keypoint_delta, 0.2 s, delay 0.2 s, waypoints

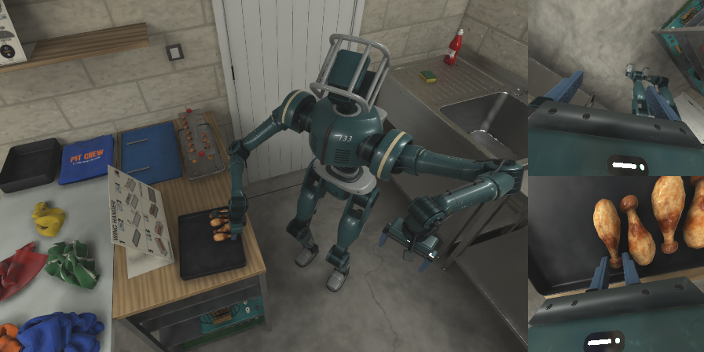R -201 1155 725, -21 98 -4, -20 0 98, 23. L 352 827 434, 0 100 0, -74 0 68, 110. Base. Camera 1998, -4 73 68, 100 6 0

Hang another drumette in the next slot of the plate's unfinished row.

R500470500499500504501500496 L500501500 B500500500
